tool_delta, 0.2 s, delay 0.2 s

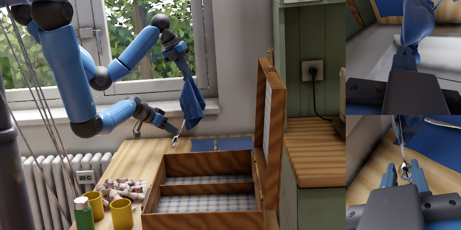R -60 578 1743, 63 65 43, 56 0 -83, 28. L 20 353 1783, 37 93 8, -85 30 43, 2. Base. Camera 659, -3 28 96, 100 10 0

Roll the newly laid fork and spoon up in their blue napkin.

R505502531500501500500 L500500500500500500498 B500500500
